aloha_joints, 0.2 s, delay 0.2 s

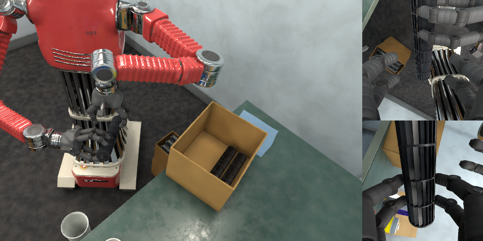R joints 44 22 -62 94 124 -28 -98, 478 149 151, 8 100 0, -32 3 95, 37, tips 18 -31 146, 18 23 146, -18 23 146, -18 -30 146. L joints 95 45 -80 123 -84 99 -18, 410 160 221, -1 1 -100, -11 -99 0, 73, tips 18 46 147, 18 -43 147, -18 -43 147, -18 43 147. Torso joints 383. Camera 991 291 959, -62 12 -77, 3 99 14
[1.666, 0.778, -1.396, 2.141, -1.466, 1.725, -0.312, 0.58, 0.018, 0.046, 0.147, 0.018, -0.043, 0.147, -0.018, -0.043, 0.147, -0.018, 0.043, 0.147, 0.762, 0.390, -1.079, 1.648, 2.170, -0.486, -1.713, 0.30, 0.018, -0.031, 0.146, 0.018, 0.023, 0.146, -0.018, 0.023, 0.146, -0.018, -0.030, 0.146, 0.383]

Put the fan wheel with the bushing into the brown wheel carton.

[1.568, 0.793, -1.454, 2.165, -1.591, 1.652, -0.302, 0.55, 0.018, 0.043, 0.147, 0.018, -0.041, 0.147, -0.018, -0.041, 0.147, -0.018, 0.041, 0.147, 0.808, 0.414, -1.149, 1.651, 2.280, -0.440, -1.449, 0.18, 0.018, 0.002, 0.133, 0.019, -0.017, 0.125, -0.017, -0.018, 0.124, -0.017, 0.012, 0.127, 0.383]
